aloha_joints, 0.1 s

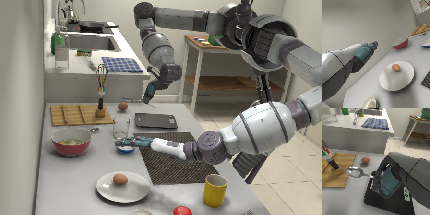R joints 113 26 -122 129 -114 104 36, 513 -122 116, 42 2 -91, -16 -98 -9, 0, tips 24 44 133, 28 67 135, 9 55 81. L joints 119 94 -128 102 12 14 63, 615 552 141, 44 -20 -88, -80 37 -48, 35, tips 73 -128 92, 38 -177 119, 6 -190 125. Torso joints 482. Base. Camera 853 1610 808, -23 -90 -37, -97 20 11
[2.082, 1.645, -2.226, 1.785, 0.211, 0.245, 1.104, 0.30, 0.073, -0.128, 0.092, 0.038, -0.177, 0.119, 0.006, -0.190, 0.125, 1.979, 0.461, -2.128, 2.247, -1.995, 1.813, 0.624, 0.00, 0.024, 0.044, 0.133, 0.028, 0.067, 0.135, 0.009, 0.055, 0.081, 0.482, 0.000, 0.000, 0.000]

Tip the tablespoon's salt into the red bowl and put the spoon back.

[2.082, 1.645, -2.226, 1.785, 0.212, 0.246, 1.104, 0.30, 0.073, -0.128, 0.092, 0.038, -0.177, 0.120, 0.006, -0.189, 0.126, 1.984, 0.394, -2.081, 2.148, -1.936, 1.802, 0.598, 0.00, 0.025, 0.048, 0.132, 0.029, 0.063, 0.133, 0.009, 0.055, 0.081, 0.482, 0.000, 0.000, 0.000]
